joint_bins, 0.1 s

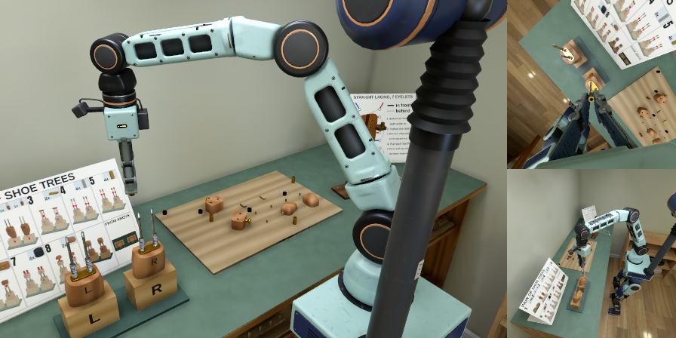R joints -20 29 24 74 -11 80 -24, 473 317 352, 0 0 -100, 93 -38 0, 11. Torso joints 438. Base. Camera -309 594 811, 69 -55 -47, -61 -79 3

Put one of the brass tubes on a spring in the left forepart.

116 140 128 109 124 135 136 0 128 128 128 128
